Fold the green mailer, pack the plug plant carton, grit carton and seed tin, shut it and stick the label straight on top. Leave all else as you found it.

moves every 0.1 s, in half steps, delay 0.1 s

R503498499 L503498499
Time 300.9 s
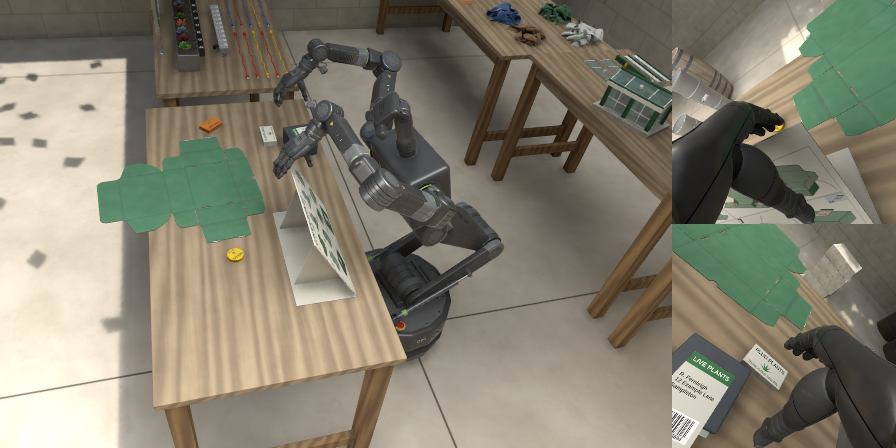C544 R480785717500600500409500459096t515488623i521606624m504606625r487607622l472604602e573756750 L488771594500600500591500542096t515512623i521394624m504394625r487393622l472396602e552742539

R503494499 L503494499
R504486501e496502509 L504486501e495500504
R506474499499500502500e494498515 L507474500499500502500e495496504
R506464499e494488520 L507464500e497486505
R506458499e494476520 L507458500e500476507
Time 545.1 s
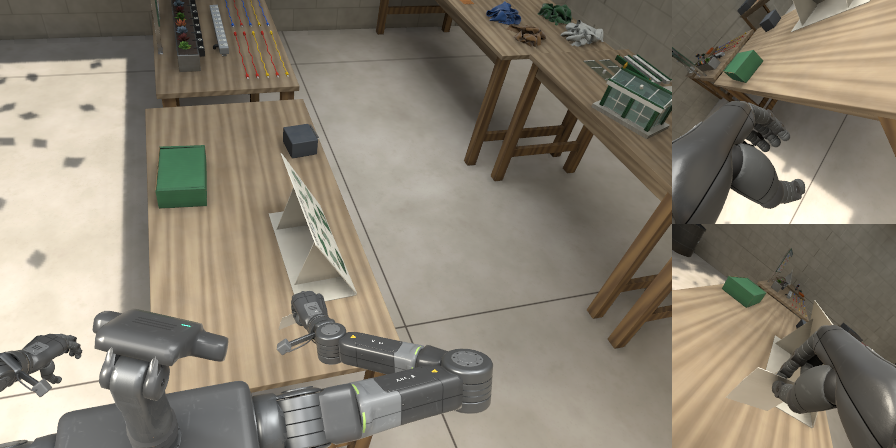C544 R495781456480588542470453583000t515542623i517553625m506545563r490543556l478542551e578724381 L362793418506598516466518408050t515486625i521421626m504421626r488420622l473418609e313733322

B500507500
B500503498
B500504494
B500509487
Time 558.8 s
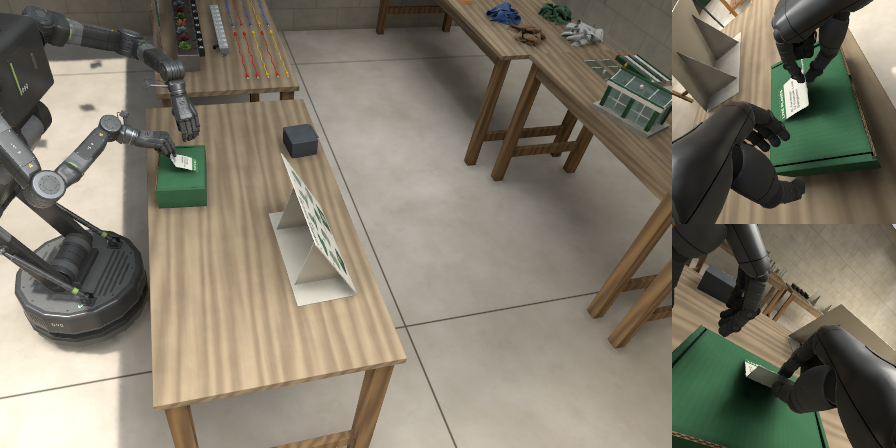C544 R379798631547588508588453507000t515541624i517553625m506545563r490543556l478542551e305775551 L384796657498600503450496586050t515486625i521421626m504421626r488420622l473418609e324751733

R485530497e488508496 L513540404e531518424
R489522498e495504497 L507544430
L504538466
L500526493
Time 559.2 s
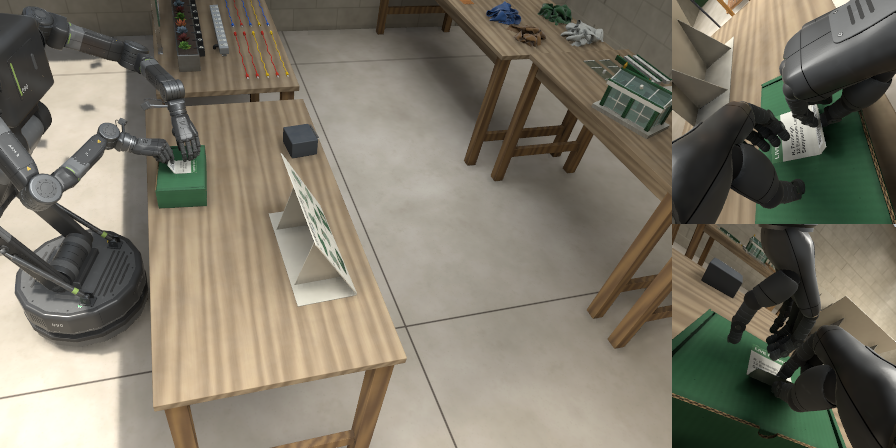C544 R377804630547588508588453507000t515542624i516553625m506545563r490543556l478542551e303776550 L387804641498600503450496586050t515486625i521421626m504421626r488420622l473418609e329755721

hold
L496506502
hold
Li500499500m499498501
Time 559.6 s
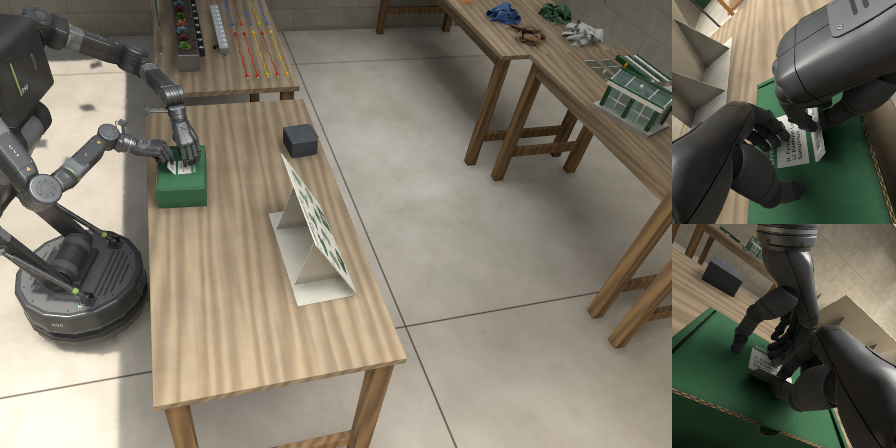C544 R377804630547588508588453507000t515542624i516553625m506545563r490543556l478542551e303776550 L387806640499600502449497586049t515486625i521421625m504422625r488420622l473418609e328756721

Rt501505498i501494498
Rt500502499i500498499
Rt500499500i500501500 Lm500497501
Rt500499500i500502500 Li500498500m500496501
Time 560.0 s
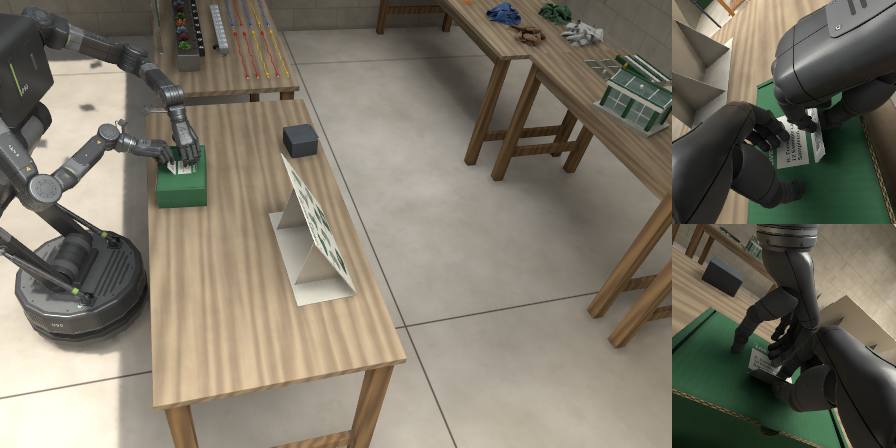C544 R377804630547588508588453507000t514541624i516553625m506545563r490543556l478542551e303776550 L387806640499600502449497586049t515486625i521422625m504422625r488420622l473418609e328756721

Rt500498500i500502500
Rt501497500i500503500 L498504503m500496501
Rt501493500i499506500m500500502r500499501l500499501 Lm500496501
Rt501492500r500499502
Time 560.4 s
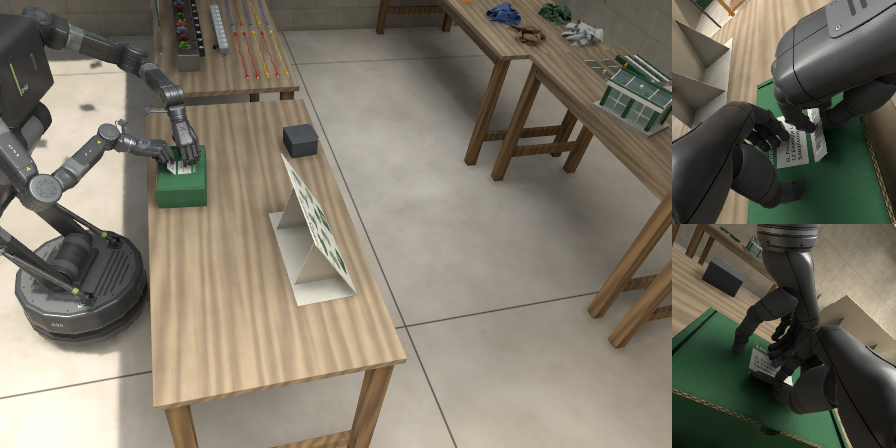C544 R377804630547588508588453507000t514538624i517556625m506545563r490543556l478542551e303776550 L387806640499600502449497586049t515486625i521421625m504422625r488420622l473418609e328756721

Rt502492500m500499507r500498506l501498505 Lm500495501
Rt502494500i500502501m500497506r500499504l501499504
Ri500501501m500499507r500498504l501498504
Rm500500505r500499505l501498503
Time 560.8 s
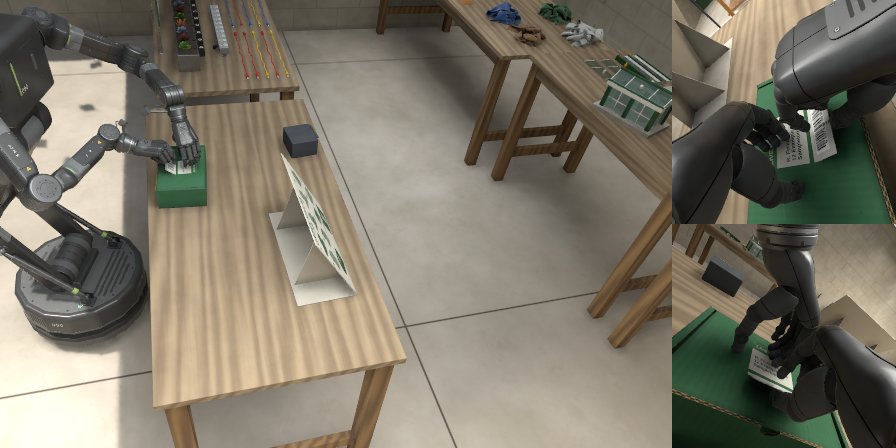C544 R377805630547588508588453507007t514530624i516561625m507543569r490541561l478540555e303776550 L387806640499600502450497586049t515486625i521421625m504422625r488420622l473418609e328756721

Rl501499503
Rt502499500m500500502r500501503 Li500498501m500495502
R494496501t502500500r500500502
R487498498t500502500l500501501 Lm500495502
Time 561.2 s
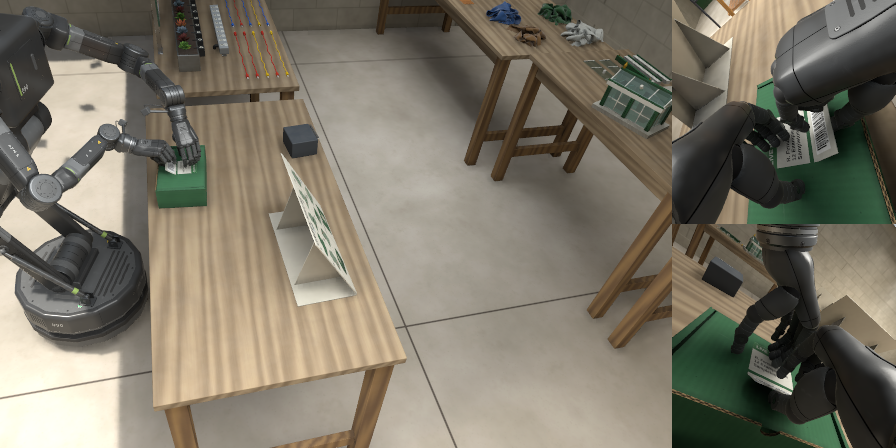C544 R376804630547588508588453507008t516529624i516561626m507543573r490540565l479538558e303776550 L387806640499600502449497586050t515486625i521421626m504421625r488420622l473418609e328756721

R479500495t499503500
R473500493 Lm500495501
R475496487l500500501 Li499498500
R490486462 Li499498499
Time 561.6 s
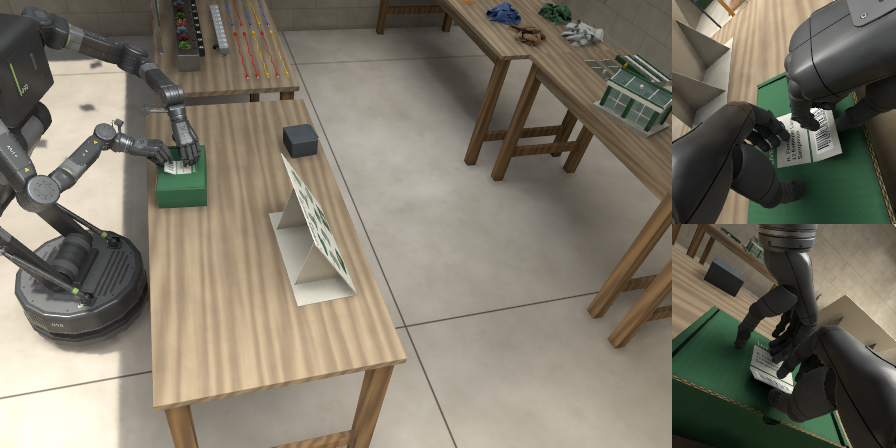C544 R372804630547588508588453507005t515532624i516561626m507543574r490540566l479539559e301777548 L387806640499600502449497586050t515486625i521421626m504421625r488420622l473418609e328756721

R508476432
R520480414e487460430
R525494411e484458431 Li501501500
R525508418
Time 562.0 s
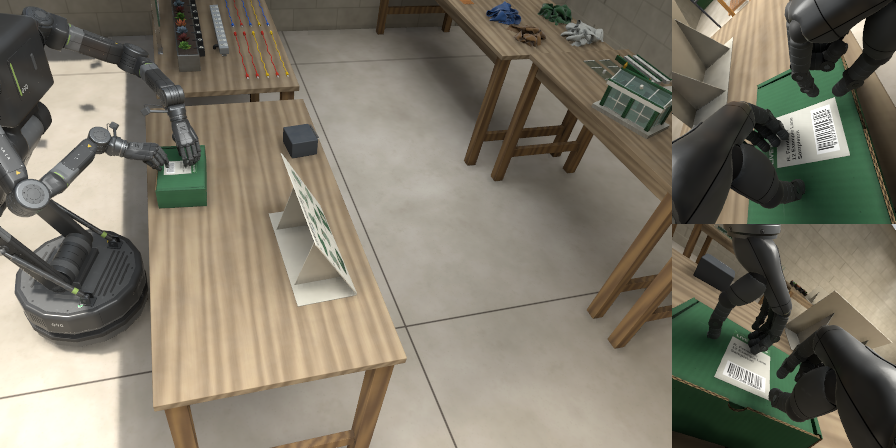C544 R374801616547588508588453507005t515532624i516561626m507543574r490540566l478539560e298771536 L387806640499600502449497586051t515486625i520419625m504421625r488420622l473418609e328756721

R523520428 L492504502
R512524457 L465504495i500501500
R504522483 L431506487m500495502
R497512501 L412506483
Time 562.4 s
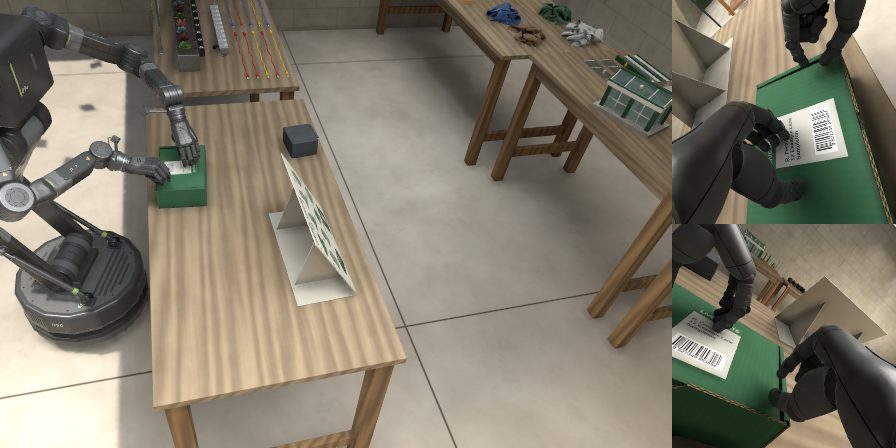C544 R378805604547588509588453508005t515532624i516561626m507543574r490540566l478539560e294768530 L383806639499600502449497586052t515486625i521420625m504418625r488420622l473418609e327757723

L413506481501502503500m500499501
L448506466m501501501
Rt500496502 L486506454m501502500
Rt500495502 L529504469m501502500
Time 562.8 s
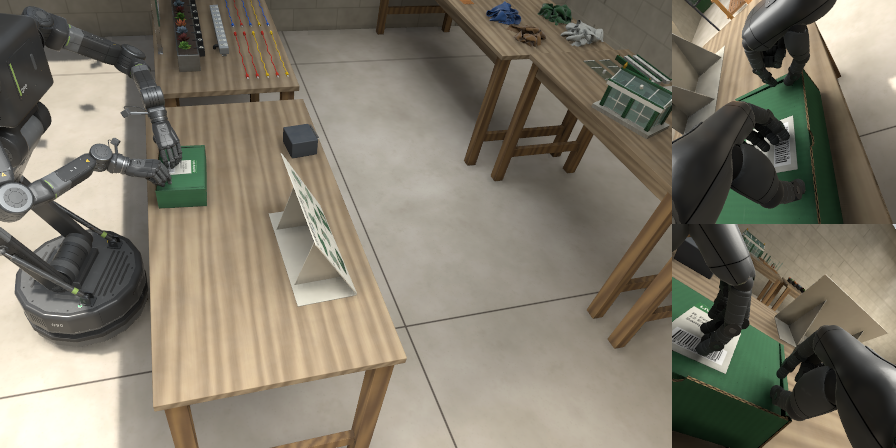C544 R378806604547588508588452508002t515536623i516561626m507543574r490540566l478539560e294769530 L371806633499600502450498586051t515486625i521420625m503419626r488420622l473418609e325760722

Rt500494502 L558502496
L577500515
Rt499492502 L581500517m500497501
L579500516
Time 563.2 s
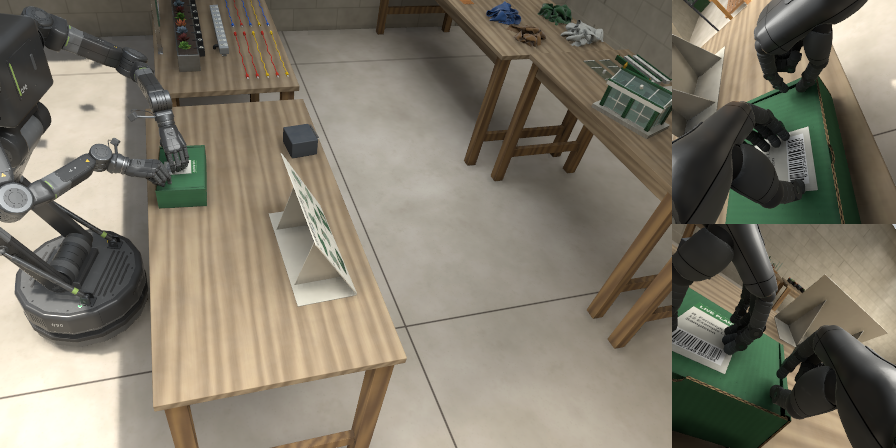C544 R378805604547588509588452507001t515536624i516561626m507543574r490540566l478539560e294768530 L382806632498600502450497587050t515486625i521421625m505422625r488420622l473418609e329757716

Rt499491502 L574500519m499497501
L544502535
Rt499491502 L513502555m499497501e493492534
Rt499490502 L492502568m499498501e485494553
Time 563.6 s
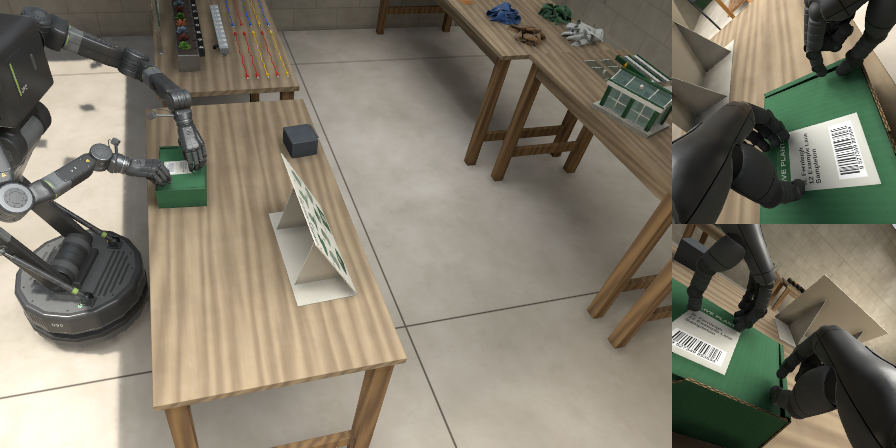C544 R378805604547588509588452507002t516535624i516561626m507543574r490540566l478539560e294768530 L394806636498600502450497587051t515486625i521421625m504419625r488420622l473418609e331755715

L485504565
Rt499490501 L461504539
Rt499489501 L436506509m500502500
L420506493m500503500
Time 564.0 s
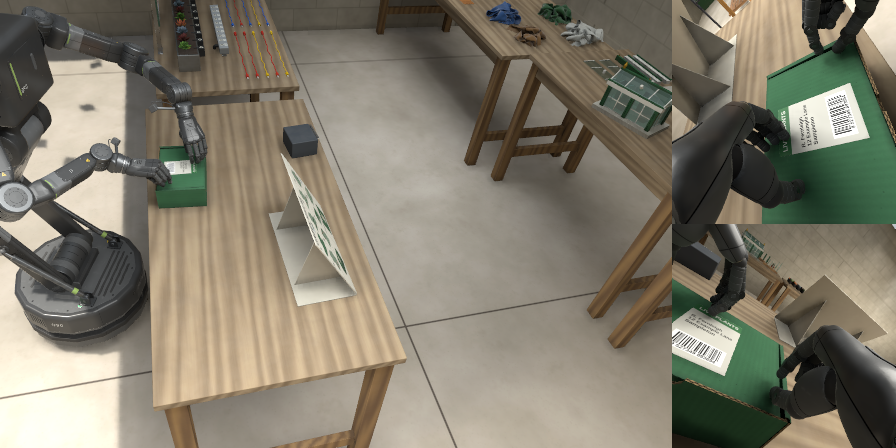C544 R378805604547588509588452507003t515534624i516561626m507543574r490540566l478539560e294768530 L389805645499600502450498587052t515486625i521421625m503417626r488420622l473418609e326756725

Rt499489502 L416506488m501503500
L415506490m501503500
Rt499489502 L422506490
L447504495
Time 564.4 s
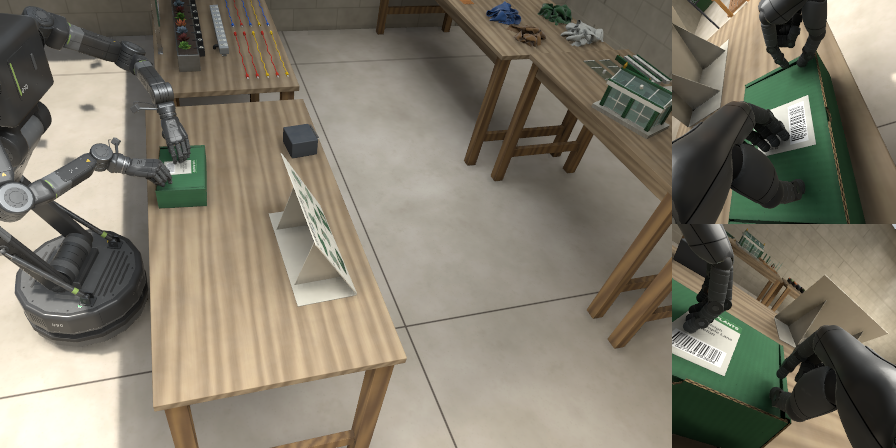C544 R378805604547588509588452507004t515533624i516561626m507543574r490540566l478539560e294768530 L373806643499600502450498586050t515486625i521421625m504421625r488420622l473418609e321759730

Rt499489502
hold
Rt499488503
Lm501499500
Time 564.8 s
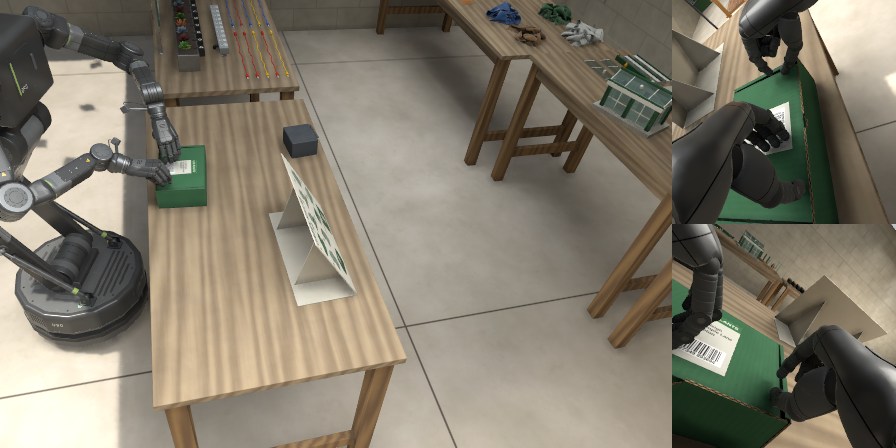C544 R378805604547588509588452507004t515533624i516561626m507543574r490540566l478539560e294768530 L369806642499600502450498586050t515486625i521421625m504422625r488420622l473418609e321759731

R497492501t499484502i499503499 L496488502t500503500i500497501m501496501r500497500l500497500
R497464501 L496460502i500496501m501495501
R492446494t499484501i499505500 L493438510t500505500i500495500m500494500r500495500l500495500
R484444484t501494499i500509500e501470474 L484440523t500509500i500492500m499491500r500491500l500492499
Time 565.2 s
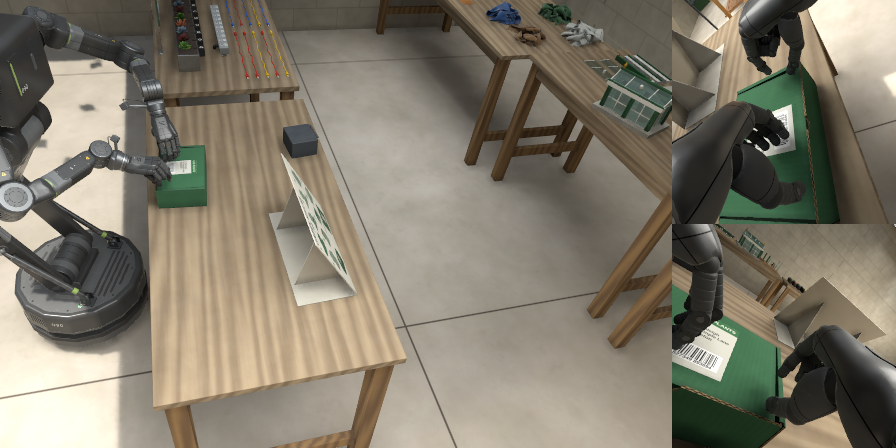C544 R378799604547588509588453507020t514518626i515564625m507543574r490540566l478539560e295766528 L368800643498600503450497586057t515489625i521417626m505417626r488417622l473415609e322756732

R475456476t501496498i500513500 L476450535t500511499i500490499m499490499r500489500l500491498
R470462472t501497499i500513500 L470454540t500509500l500493498
R470464472i500509500 L468458539
R470466472t500499500 L467462541
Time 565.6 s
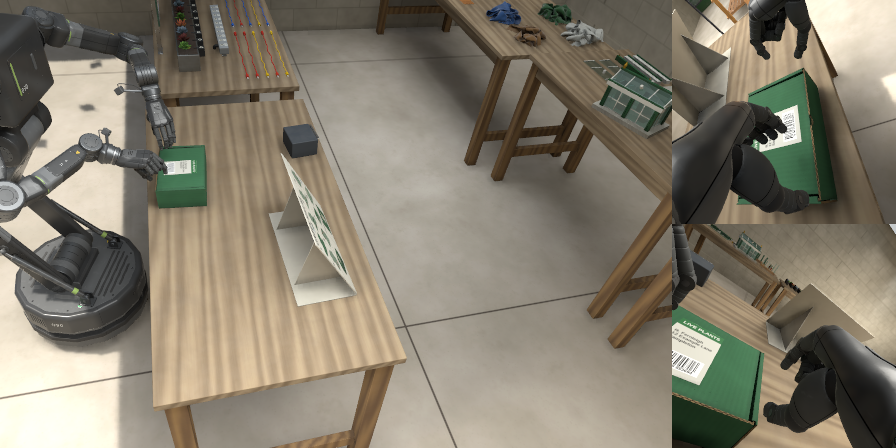C544 R373791598547588508588453507032t515514625i515578625m507543574r490540566l478539560e292761522 L363790650498600503450497587077t515499624i521407625m504407625r488407622l472406607e319752740

R469468471 L466464539e479472544
R466470472 L460468540
R463472472 L457474541
R460476473 L456476540
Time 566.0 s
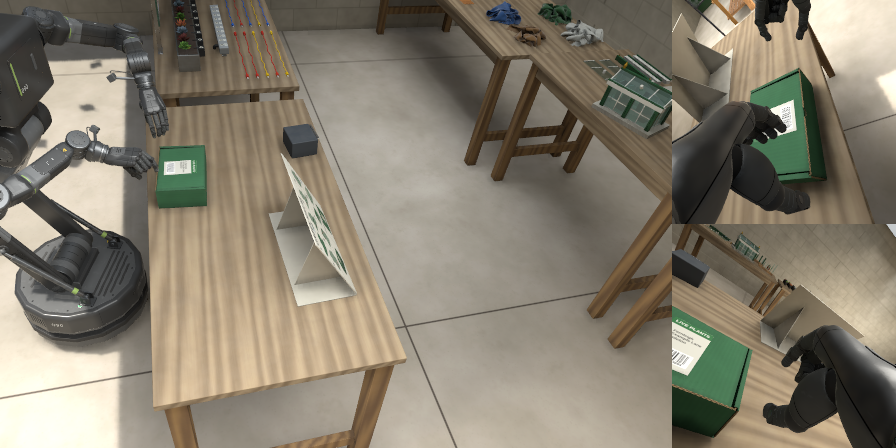C544 R366785592547588508588453507032t515514625i515579625m507543574r490540566l478539560e287755515 L355784658498600502450497587078t515500625i521407625m504407625r488406622l473405607e313747749

R458478473 L464482531
R458480473 L481488516
R469484478 L495496504
hold
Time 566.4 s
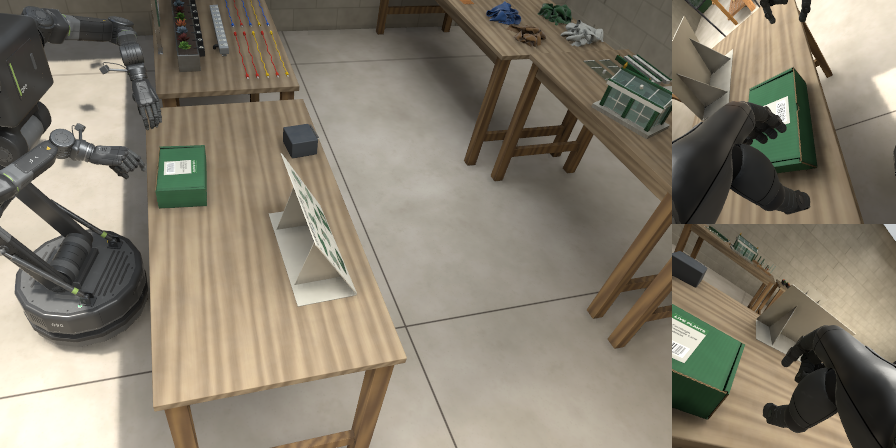C544 R358781587547588508588453507032t515514625i515579625m507543574r490540566l478539560e279749509 L350782662498600502450497587078t515500625i521407625m504407625r488406622l473405607e310745753

R497498498
hold
hold
hold
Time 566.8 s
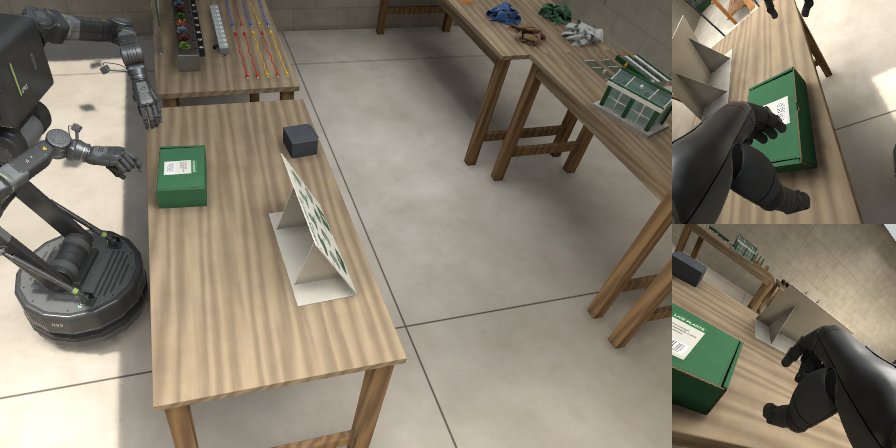C544 R358781587547588508588453508032t515514625i515579625m507543574r490540566l478539560e279749509 L351782662498600503450497587078t515500625i521407625m504407625r488406622l473405607e310745753

hold
L520516478502502497500
L542534454506506495500
L552544439506508495500
L554544440506506495500
